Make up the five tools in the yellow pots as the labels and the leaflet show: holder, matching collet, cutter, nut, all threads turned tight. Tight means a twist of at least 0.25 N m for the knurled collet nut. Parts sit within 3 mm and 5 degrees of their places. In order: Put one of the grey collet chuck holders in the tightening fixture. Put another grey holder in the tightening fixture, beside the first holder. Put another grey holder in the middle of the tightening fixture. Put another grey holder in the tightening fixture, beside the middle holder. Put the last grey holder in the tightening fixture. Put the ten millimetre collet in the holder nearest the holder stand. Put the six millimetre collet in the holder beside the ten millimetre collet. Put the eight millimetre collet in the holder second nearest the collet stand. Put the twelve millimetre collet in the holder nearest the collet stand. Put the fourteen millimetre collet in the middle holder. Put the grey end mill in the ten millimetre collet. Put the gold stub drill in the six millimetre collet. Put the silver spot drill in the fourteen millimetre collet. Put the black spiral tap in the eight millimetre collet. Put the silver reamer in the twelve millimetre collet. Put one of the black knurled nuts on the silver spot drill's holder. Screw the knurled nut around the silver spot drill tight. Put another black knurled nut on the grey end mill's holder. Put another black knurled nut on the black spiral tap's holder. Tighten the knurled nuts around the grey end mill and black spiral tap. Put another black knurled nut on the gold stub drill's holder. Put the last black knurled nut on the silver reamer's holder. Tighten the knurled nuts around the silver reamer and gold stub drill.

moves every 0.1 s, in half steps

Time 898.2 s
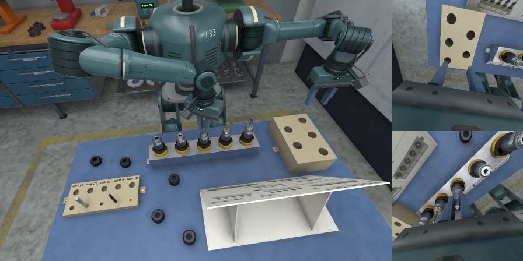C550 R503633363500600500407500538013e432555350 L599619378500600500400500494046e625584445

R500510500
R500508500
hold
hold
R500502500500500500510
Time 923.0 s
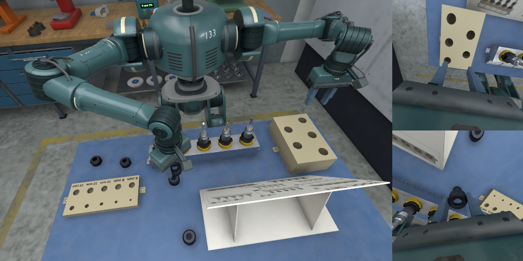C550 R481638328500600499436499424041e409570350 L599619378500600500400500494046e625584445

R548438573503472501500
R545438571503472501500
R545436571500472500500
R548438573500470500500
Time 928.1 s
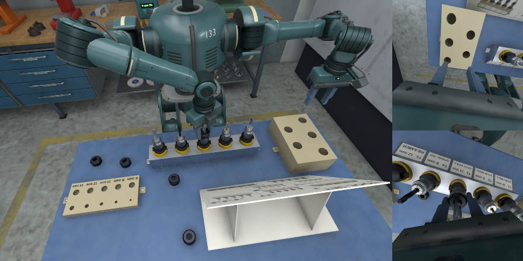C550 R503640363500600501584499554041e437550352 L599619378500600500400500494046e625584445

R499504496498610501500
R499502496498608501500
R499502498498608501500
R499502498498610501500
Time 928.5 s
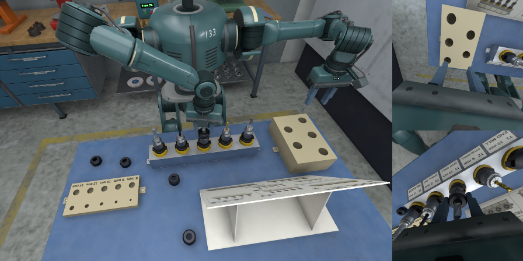C550 R503640363500600500597500477041e440545356 L599619378500600500400500494046e625584445

R499502498498610501500e523464526
R499502498498610501500
R499502498497602499500
R499502498497564499500
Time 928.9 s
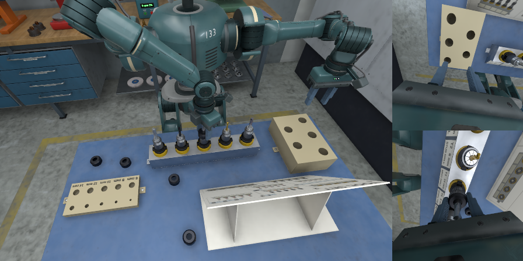C550 R503641363500600500555500417041e444538361 L599619378500600500400500494046e625584445

R501502497498524501500
hold
hold
R500500500500500500500
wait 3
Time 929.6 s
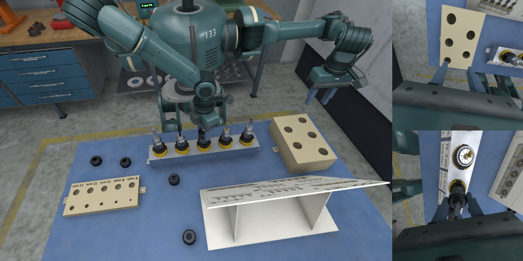C550 R503641363500600500551500414041e445537362 L599619378500600500400500494046e625584445

R500500500500500500510
R500500500500500500509
hold
hold
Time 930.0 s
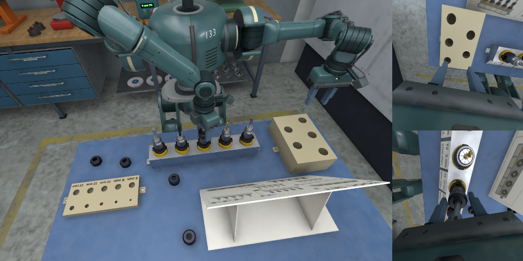C550 R503641363500600500551501414050e445537362 L599619378500600500400500494046e625584445

R500500500500496500500
R499502498498462501500
R499502498500422500500
R499502498500398500500
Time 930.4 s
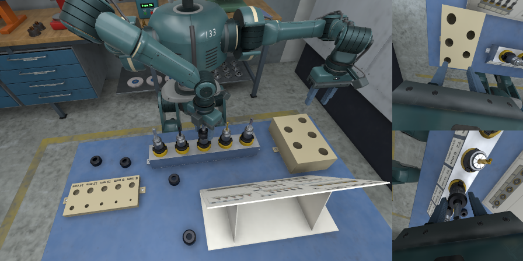C550 R503641363500600500579500439050e443539360 L599619378499600500400500494046e625584445

R499500498500394500500
R500500500501392502500
R500500500501392502500
R500502500500394500500
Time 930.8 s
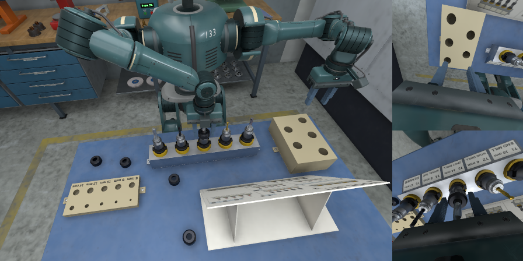C550 R503641362500600500599500514050e439546355 L599619378499600500400500494046e625584445

R500502500500394500500
R500500500500392500500
R502500499500394500500e492520490
R500500500501394502500
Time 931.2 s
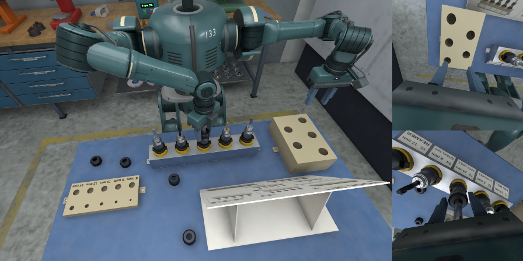C550 R503641362500600500559500581050e436552352 L599619378500600500400500494046e625584445

R500500500501392502500
R500500500500392500500
R500500500500394500500
R500502500501392502500e496516493
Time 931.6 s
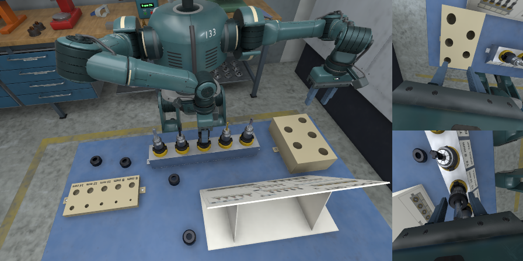C550 R503641363500600500483500599050e434557349 L599619378500600500400500494046e625584445

R500500500501392502500
R500500500500392500500
R500500500500394500500
R500500500501394502500
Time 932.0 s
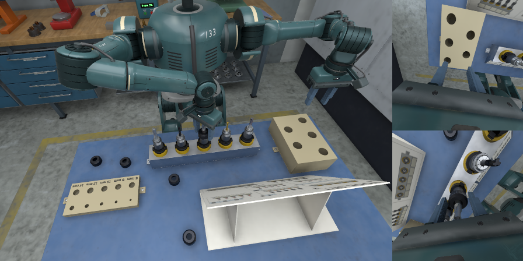C550 R503641362500600500418500557050e433561348 L599619378500600500400500494046e625584445

R500502500501394502500e499514496
R500502500501392502500
R500500500500392500500
R500500500500392500500
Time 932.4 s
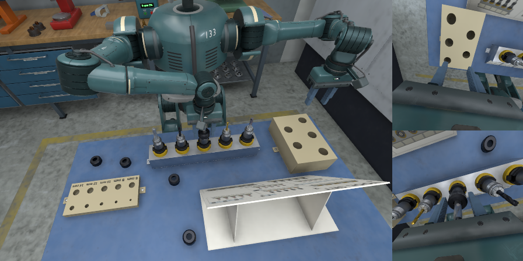C550 R503641362500600500402500480050e432565347 L599619378499600500400500494046e625584445

R500500500501394502500e501512497
R500500500501392502500
R500500500501392502500
R498500501501392502500e499508498
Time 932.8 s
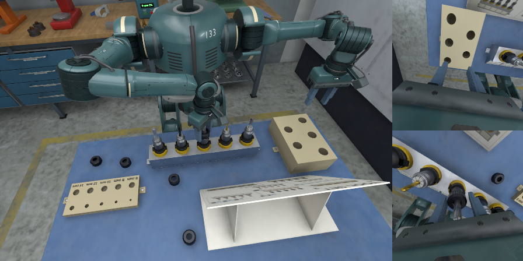C550 R503641363500600500446500416050e431568346 L599619378500600500400500494046e625584445

R500500500500396500500
R500500500500428500500
hold
R500500500500496500500
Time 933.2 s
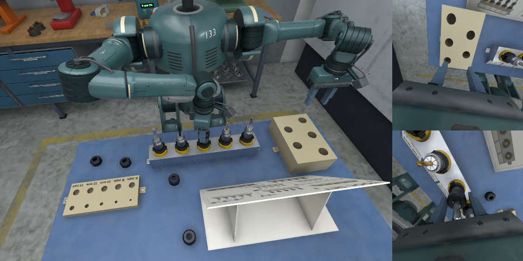C550 R503641362500600500485500401050e431569346 L599619378500600500400500494046e625584445

R500500500500500500500
hold
R500500500500500500480
hold
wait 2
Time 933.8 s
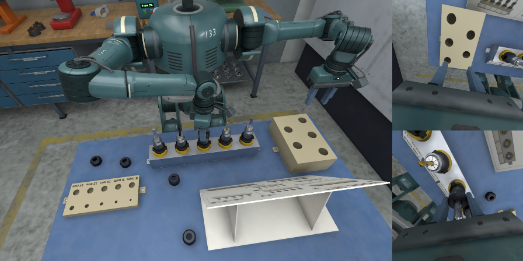C550 R503641363500600500485500401041e431569346 L599619378500600500400500494046e625584445

R501500497500504500500
R501500497500536500500
R501500497498578501500
R501500497497602499500e503484503
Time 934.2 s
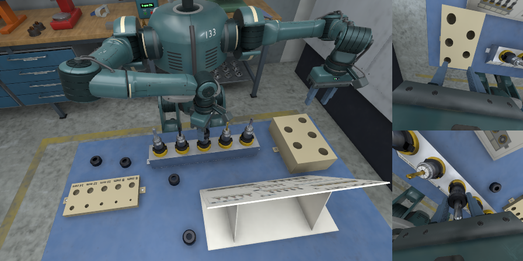C550 R503641363499600500459500409041e432569346 L599619378500600500400500494046e625584445

R501500497499608498500
R501500496499610498500
R501500496499608498500e499482504
R501500496497608499500
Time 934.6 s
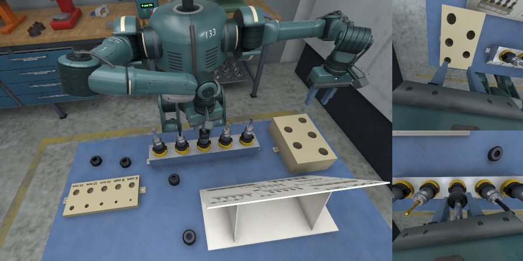C550 R503641363499600501403500474041e432566347 L599619378500600500400500494046e625584445

R501500496497612499500
R501500496497612499500
R499500496497610499500
R499500496497608499500e504478507
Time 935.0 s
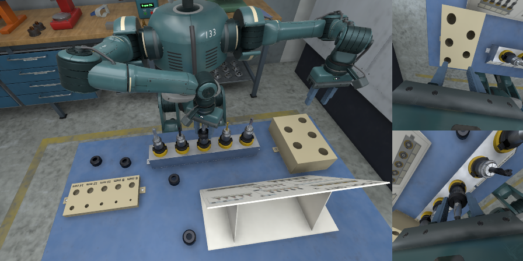C550 R503641363500600501415499552041e433563347 L599619378499600500400500494046e625584445

R499500496497608499500
R499498496497610499500
R499498496496610499500
R499498496496610499500e508474510
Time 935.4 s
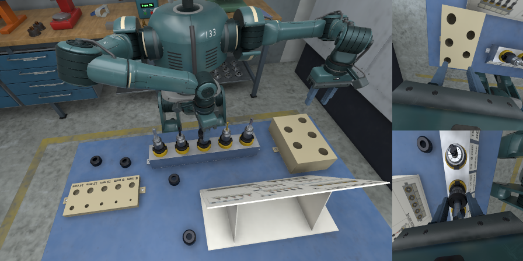C550 R503641363500600501468499595041e434559349 L599619378500600500400500494046e625584445

R499498496497608499500
R499498496497610499500
R499498496498610501500e513470513
R499498496498608501500
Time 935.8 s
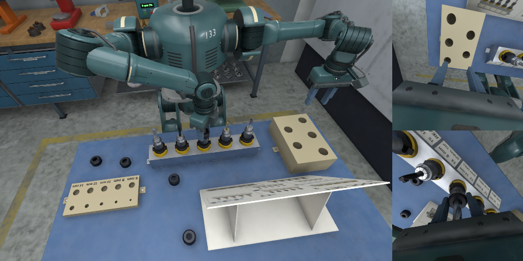C550 R503641363500600501546499589041e435554351 L599619378500600500400500494046e625584445

R499498498496608501500
R499498498496608501500
R499498496498608501500
R499498496498608501500
